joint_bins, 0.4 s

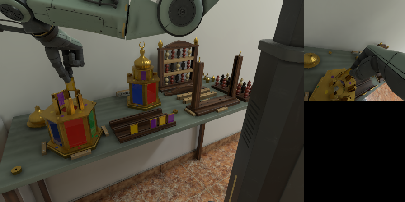R joints -102 40 60 -43 -108 95, 90 635 234, 10 1 -100, 99 -6 10, 0, tips 20 45 149, 23 63 151, 8 54 76, -13 52 68. Torso joints 753. Base. Camera -457 284 423, 89 12 -43, 13 -99 -1

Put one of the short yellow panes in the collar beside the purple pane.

128 128 126 128 130 129 0 128 128 128 128 128 128 128 128 128 128 128 128 128 128 128 128
